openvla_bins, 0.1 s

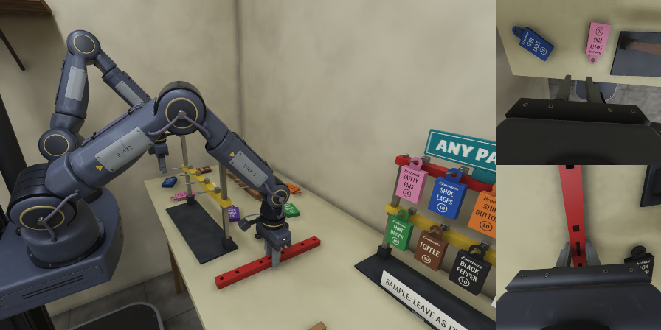R 72 275 757, 2 93 37, -48 -32 82, 25. L -362 17 1097, 2 93 38, 49 32 -81, 28. Base. Camera 559, -2 -92 -38

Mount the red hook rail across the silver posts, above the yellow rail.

128 118 124 130 127 126 0 128 128 128 128 128 128 65 128 128 128
